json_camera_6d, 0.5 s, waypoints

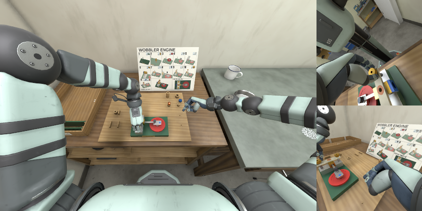R 137 24 553, -67 62 40, -35 -74 57, 0, tips 18 37 68, 14 41 105, 5 37 62, -9 34 56. L -106 103 528, -1 60 80, -23 -78 58, 16, tips 13 -25 104, 20 -53 106, 5 -55 105, -8 -34 49. Base. Head 0 53. Camera 595, 0 -60 -80
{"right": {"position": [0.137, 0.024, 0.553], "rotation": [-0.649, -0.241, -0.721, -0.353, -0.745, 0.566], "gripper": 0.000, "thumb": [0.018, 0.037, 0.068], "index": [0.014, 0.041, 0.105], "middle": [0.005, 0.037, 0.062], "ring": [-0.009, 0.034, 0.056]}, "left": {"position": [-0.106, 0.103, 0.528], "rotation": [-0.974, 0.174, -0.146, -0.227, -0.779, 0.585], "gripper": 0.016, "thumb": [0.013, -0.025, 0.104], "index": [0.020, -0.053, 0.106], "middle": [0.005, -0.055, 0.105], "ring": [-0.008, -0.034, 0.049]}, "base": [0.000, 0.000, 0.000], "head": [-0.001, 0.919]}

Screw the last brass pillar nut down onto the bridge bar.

{"right": {"position": [0.138, 0.025, 0.552], "rotation": [-0.649, -0.241, -0.722, -0.353, -0.745, 0.566], "gripper": 0.000, "thumb": [0.018, 0.037, 0.067], "index": [0.014, 0.041, 0.105], "middle": [0.005, 0.036, 0.063], "ring": [-0.009, 0.034, 0.055]}, "left": {"position": [-0.105, 0.103, 0.526], "rotation": [-0.966, -0.214, 0.145, 0.258, -0.774, 0.579], "gripper": 0.001, "thumb": [0.013, -0.038, 0.100], "index": [0.019, -0.045, 0.103], "middle": [0.005, -0.049, 0.103], "ring": [-0.008, -0.036, 0.047]}, "base": [0.000, 0.000, 0.000], "head": [-0.002, 0.919]}
